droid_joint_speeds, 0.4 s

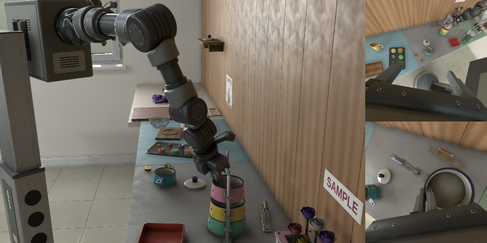R joints 20 95 -92 90 9 11 -86, 269 -683 148, 46 10 -88, 0 -99 -11, 5. L joints 131 22 -101 144 -35 -3 -33, 323 -11 531, 10 -61 -78, -96 -27 8, 110. Torso joints 928. Base. Camera -499 -1435 659, 62 74 -28, 76 -65 -2

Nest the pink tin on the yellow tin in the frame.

[-0.03, -0.10, -0.02, -0.11, 0.05, 0.01, 0.01, 1.00, 0.00, -0.01, 0.00, -0.01, 0.00, 0.00, 0.00, 0.00, 0.000, 0.000, 0.000, 0.000]
